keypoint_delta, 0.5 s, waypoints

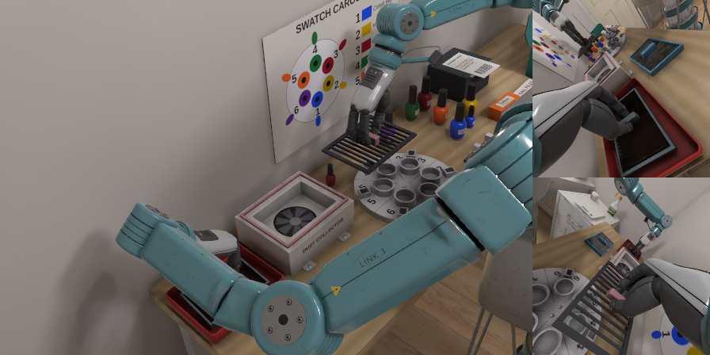R 140 673 929, 0 100 0, -71 0 -70, 10, tips 16 34 124, 21 59 125, 5 60 125. L -147 773 666, 0 100 0, -71 0 -70, 7, tips 15 -34 124, 22 -56 126, 4 -57 125. Camera 808, -6 63 77, 100 9 0

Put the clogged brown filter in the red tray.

R500500500492500493507500507t501508498i499494498m500498499 L500502500495501494505501504t500504500i500496500m500496500
